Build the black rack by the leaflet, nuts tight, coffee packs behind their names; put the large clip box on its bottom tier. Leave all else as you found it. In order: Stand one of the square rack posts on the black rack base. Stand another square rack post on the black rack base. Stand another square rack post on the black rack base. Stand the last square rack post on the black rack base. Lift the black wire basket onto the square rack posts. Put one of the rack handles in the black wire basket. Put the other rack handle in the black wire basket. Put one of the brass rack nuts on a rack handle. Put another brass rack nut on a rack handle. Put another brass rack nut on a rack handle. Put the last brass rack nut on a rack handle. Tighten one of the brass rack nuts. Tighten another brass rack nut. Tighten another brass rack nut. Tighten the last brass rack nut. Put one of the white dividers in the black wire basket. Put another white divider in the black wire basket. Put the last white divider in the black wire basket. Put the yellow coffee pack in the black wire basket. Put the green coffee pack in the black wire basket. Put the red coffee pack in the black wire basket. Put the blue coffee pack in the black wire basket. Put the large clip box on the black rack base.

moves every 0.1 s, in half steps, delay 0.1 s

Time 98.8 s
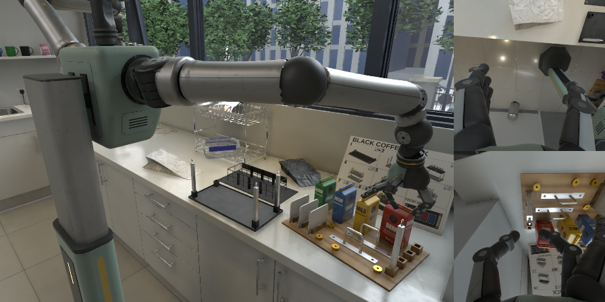C519 R618606419519597515439500579032t500474645i523602629m500524646r477603629e534517393 L374527599500600500571500430126t500576645i523426647m500426647r477426647e322454543

R496506500
hold
hold
hold
hold
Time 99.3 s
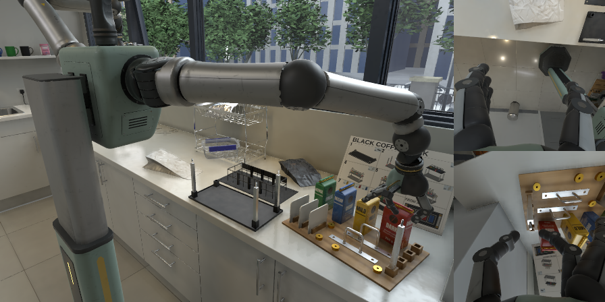C519 R619609419521597515443499582032t500474645i523602629m500524646r477603629e533518392 L374527599500600500571500430126t500576645i523426647m500426647r477426647e322454542

R496496500
R494496503
hold
hold
hold
R498516502
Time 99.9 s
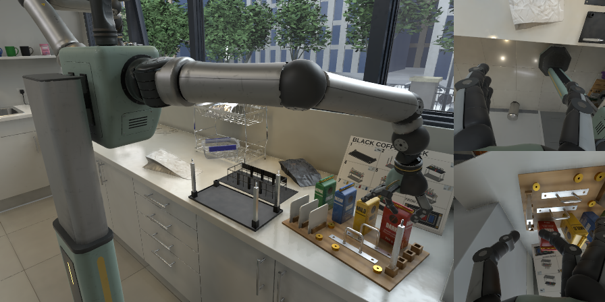C519 R618609419521597515443500582032t500474645i523602629m500524646r477603629e533518392 L374527599500600500571500430126t500576645i523426647m500426647r477426647e322454543

R498536504
R496548504
R496550502
R498542500
R498528498
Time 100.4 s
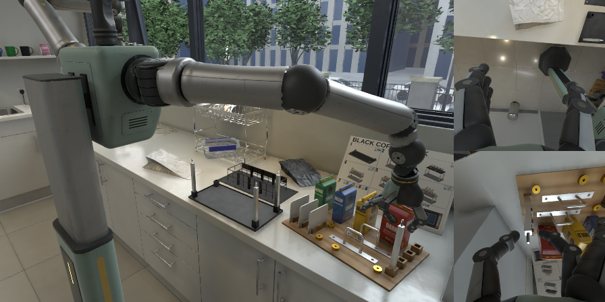C519 R618617420521597515443499582032t500474645i523602629m500524646r477603629e535521395 L374527599500600500571500430126t500576645i523426647m500426647r477426647e322454543

R496512500502498498500
hold
hold
Rt500501500m500499500
R498498500t500505500m500495500
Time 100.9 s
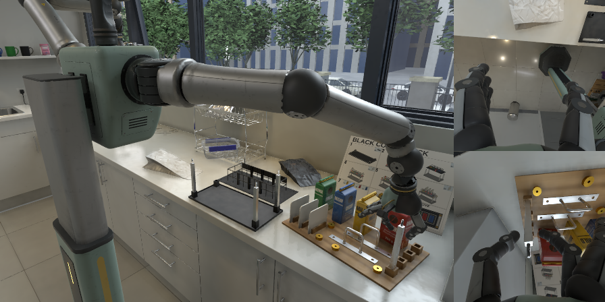C519 R618623420521596516443499582032t500474645i523602629m500524646r477603629e535523395 L374527599500600500571500430126t500576645i523426647m500426647r477426647e322454542

hold
Rm500495500
Rt500505500m500495500
Rt500505500m500495500
Rm500495500
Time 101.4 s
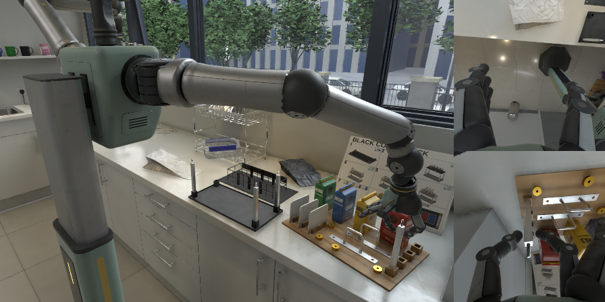C519 R618623420521596516442499582020t500480645i523602629m500518646r477603629e535523395 L374527599500600500571500430126t500576645i523426647m500426647r477426647e322454543

Rt500505500m500495500
Rt500504500m500495500
Rt500504500m500495500
Rt500502500m500497499
Rt500506497i500498502m500490495r500498502
